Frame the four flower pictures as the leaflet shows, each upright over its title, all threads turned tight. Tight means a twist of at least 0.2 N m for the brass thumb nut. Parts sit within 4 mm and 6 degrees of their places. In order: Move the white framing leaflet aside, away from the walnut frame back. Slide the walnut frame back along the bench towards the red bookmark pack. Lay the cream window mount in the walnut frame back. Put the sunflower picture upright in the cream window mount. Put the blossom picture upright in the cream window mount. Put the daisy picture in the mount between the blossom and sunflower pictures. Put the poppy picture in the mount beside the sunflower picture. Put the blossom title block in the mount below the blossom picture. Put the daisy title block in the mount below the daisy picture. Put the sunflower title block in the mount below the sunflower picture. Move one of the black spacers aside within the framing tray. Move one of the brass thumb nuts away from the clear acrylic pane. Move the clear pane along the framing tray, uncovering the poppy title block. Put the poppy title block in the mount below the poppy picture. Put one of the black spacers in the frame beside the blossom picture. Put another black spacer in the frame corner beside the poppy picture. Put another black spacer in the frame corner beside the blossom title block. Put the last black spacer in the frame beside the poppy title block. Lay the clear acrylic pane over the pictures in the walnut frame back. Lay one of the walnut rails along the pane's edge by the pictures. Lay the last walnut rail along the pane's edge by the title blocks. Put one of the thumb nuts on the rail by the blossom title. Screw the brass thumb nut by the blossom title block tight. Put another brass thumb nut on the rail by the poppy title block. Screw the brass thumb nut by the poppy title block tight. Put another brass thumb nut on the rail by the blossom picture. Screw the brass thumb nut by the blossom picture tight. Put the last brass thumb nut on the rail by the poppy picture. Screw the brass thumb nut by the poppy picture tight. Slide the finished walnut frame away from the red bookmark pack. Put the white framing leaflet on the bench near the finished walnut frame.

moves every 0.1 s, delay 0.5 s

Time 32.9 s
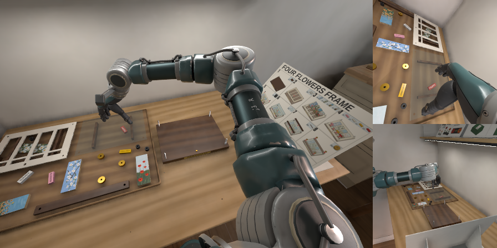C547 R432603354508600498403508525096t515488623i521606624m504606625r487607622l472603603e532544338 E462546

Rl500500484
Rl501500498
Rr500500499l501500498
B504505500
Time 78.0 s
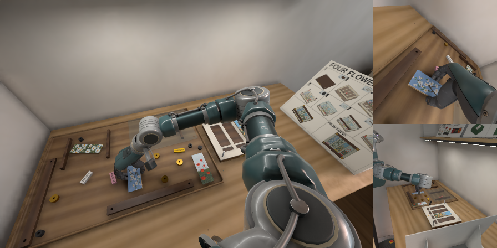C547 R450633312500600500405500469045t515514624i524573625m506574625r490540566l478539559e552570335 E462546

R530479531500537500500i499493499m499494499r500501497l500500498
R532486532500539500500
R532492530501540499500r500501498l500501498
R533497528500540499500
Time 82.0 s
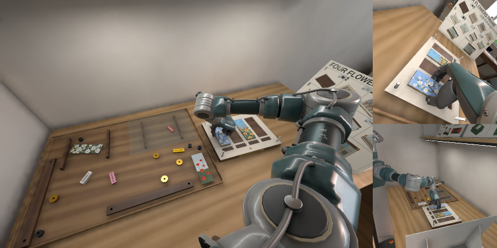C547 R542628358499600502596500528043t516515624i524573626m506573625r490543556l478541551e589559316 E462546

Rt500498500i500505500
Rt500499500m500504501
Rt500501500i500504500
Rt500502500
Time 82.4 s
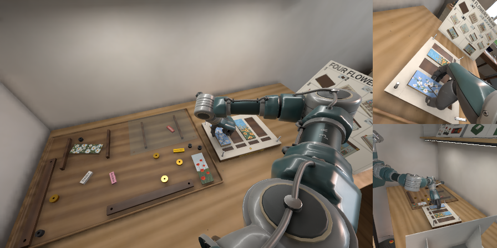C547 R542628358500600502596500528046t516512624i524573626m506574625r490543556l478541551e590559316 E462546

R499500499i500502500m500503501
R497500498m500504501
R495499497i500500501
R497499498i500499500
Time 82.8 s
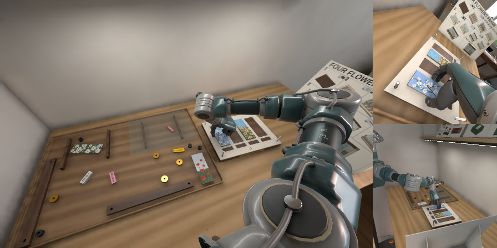C547 R542628358500600502596500528051t515510624i524577625m506576625r490543556l478541551e590559316 E462546

R501500499i500498500
Rm500499501
hold
hold
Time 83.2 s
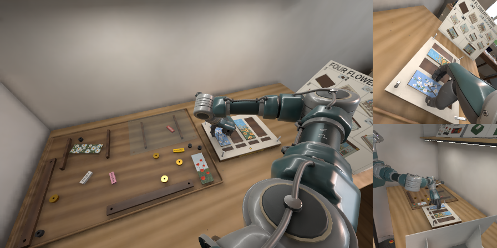C547 R541628358500600502596500528052t516512624i524579625m506579625r490543556l478541551e589560317 E462546

Rm499500500
R500499499
R500490499
R499480499t500498500i500503500m500503500r500499501l500500501
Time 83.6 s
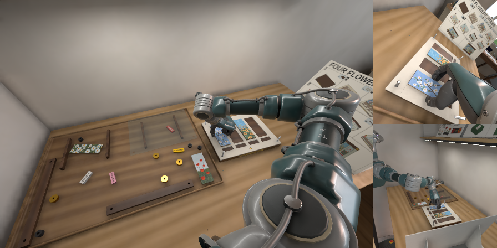C547 R542628358500600502596500528050t516512624i524577626m506578626r490543556l478541551e589560317 E462546

R496471498500499500500t500495501i500509500m501508500r500498504l500500503
R490468497500497500500r500499503l500499503e499493503
R472473496500493500500t500497500r500499506l501498505e487495512
R453480494500489500500l501499503e473496523
R440488492500485499500l500500503e462494529
R435491492500484500500r500500502l500500502e454492530
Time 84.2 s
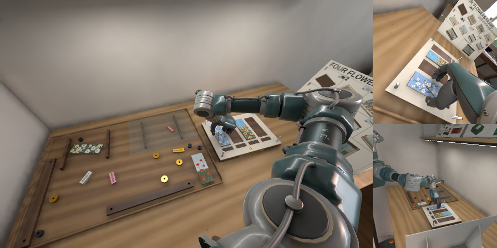C547 R542625358500600502596500528050t516512624i524577626m505578626r490543556l478541551e590559316 E462546

R434495491500484500500r500500502e452492528
R434498491500483500500l501500501
R434499491500483500500r500499501l501500501
R434500491500484500500r500499501
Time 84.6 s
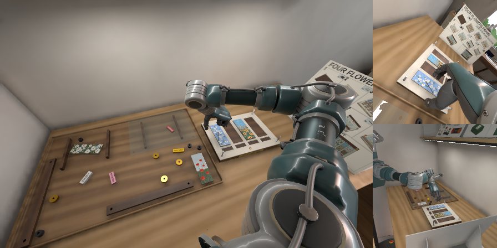C547 R533614357499600502594500535063t515508624i524586626m506586626r490541561l478540556e583557321 E462546

R434499491500484500500
R433499491500483501500
R433499491500483501500
R434500491500483500500
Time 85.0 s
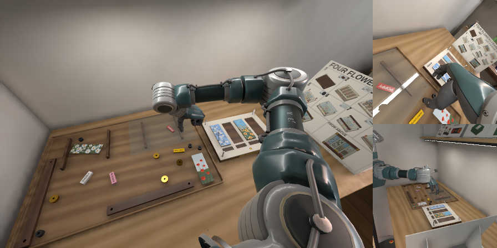C547 R506611354500600501583500556064t515507624i524586626m506586626r490541565l478540558e562554333 E462546

R434500491500483500500
R433499492500483501500
R433499492500483501500
R434499492501483501500
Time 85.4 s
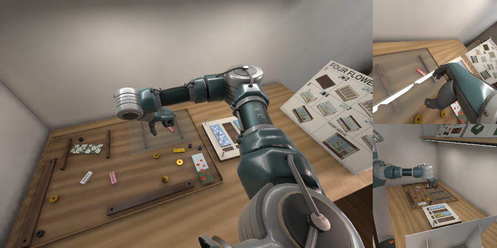C547 R477611350500600501567499574064t515507624i524586626m506586626r490540566l479540559e538555338 E462546

R434501492501484501500
R434504492501484501500
R437510492501484501500
R442516493500485501500
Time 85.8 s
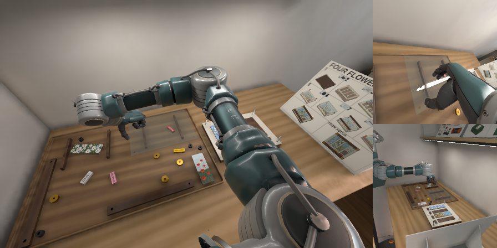C547 R445611347500600500544500590064t515507624i524586626m506586626r490540566l479540559e515556337 E462546

R453520494500488501500e460485473
R464523496501491501500e467487475
R478519499502494502500e482508485
R489521499e493524492
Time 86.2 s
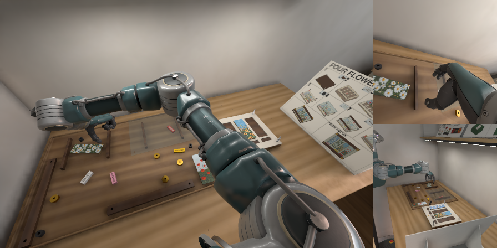C547 R417612344501600500521500598064t515507624i524586626m506586626r490540566l479540559e494557329 E462546

R497512501500499501500
hold
hold
hold
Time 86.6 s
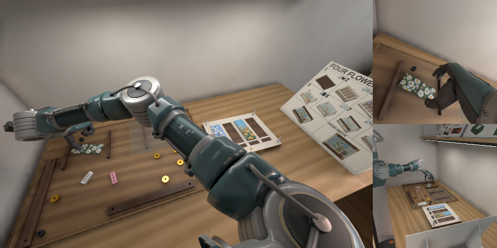C547 R398619341501600500504500600064t515507624i524586626m506586626r490540566l479540559e477555317 E462546

hold
hold
hold
R501500499
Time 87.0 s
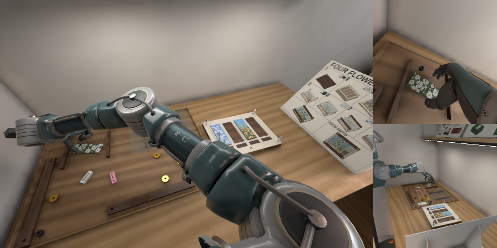C547 R393625341500600500499500600064t515507624i524586626m506586626r490540566l479540559e476560316 E462546

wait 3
R501507498500501500500e497510497
R501514498500502500500e497519495
R500517498500502500500e498519494
R500514498t500504501i500498500m500497500e498515495
R500509498t500506501i500496500m500495500e499512496
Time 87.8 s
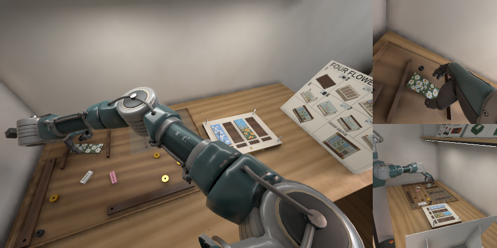C547 R393625341500600500499500600064t515507624i524586626m506586626r490540566l479540559e476560316 E462546

R501505499t500505500i500496500m500495500e499510497
R501503499i500496500m500495500e500508498
Rt499503500i500495500m500494500e500507498
Rt499504500i500495500
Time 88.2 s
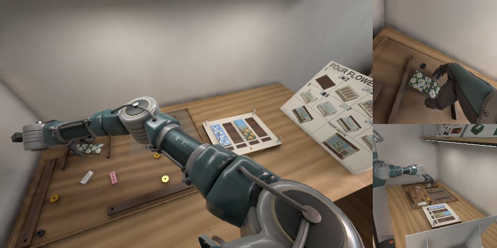C547 R393631341500600500501500600063t515508624i524586626m506586626r490540566l479540559e475566315 E462546

Ri500495500m500494500
Rt500504500i500494500m500494500
Rt500504500i500494500m500494500
Rt500502500i500499500m500499500
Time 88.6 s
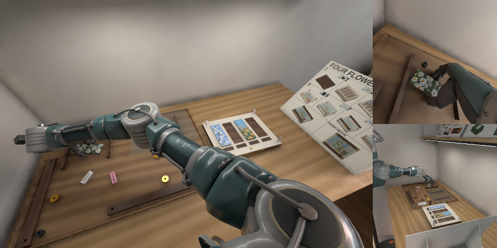C547 R393633341500600500502500600053t516513625i524581626m506581626r490540566l479540559e475570314 E462546

Rt500507499i500498499m500498499r500500499
R500500498t501512498i499496499m500496498r500500497l500500497
R500492499t501513498i499495499m500495498
R501481499t501513498i499493499m500494499r500500497
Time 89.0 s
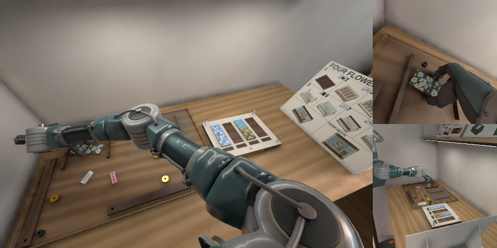C547 R393633341500600500502500600045t515514625i524574626m506575626r490540566l479540559e475571314 E462546

R504471499501499500500r500500497l501501498
R510467500500497500500l501501498
R522466502500493500500m499493498r500500497l500501498
R535470504500489500500e542482533
R548475506500485500500r500501497l500500498
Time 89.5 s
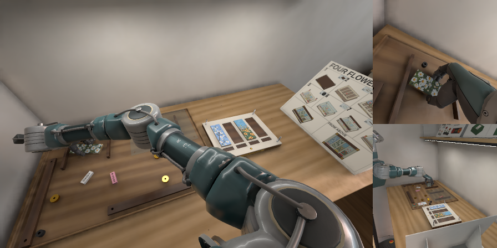C547 R393631341500600500502500600044t515516624i524575625m507575625r490540563l479540556e476570314 E462546

R556480506499482499500
R562487506499480499500m500494499l500501498
R565493507499479499500e581494522
R566498507499478499500t500512498r500501499e582496513
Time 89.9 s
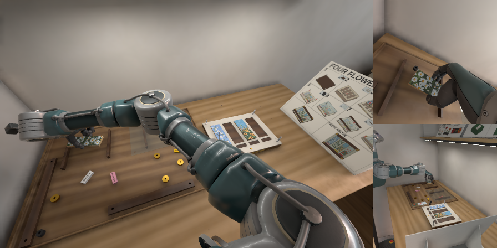C547 R400618342500600501494499600043t515516624i524574625m506575625r490540560l479541554e483564321 E462546

R566500507499478500500e584498504
R566501507499478500500e584499495
R566500507499478500500r499501499e584497487
R565499507499478500500e581495478
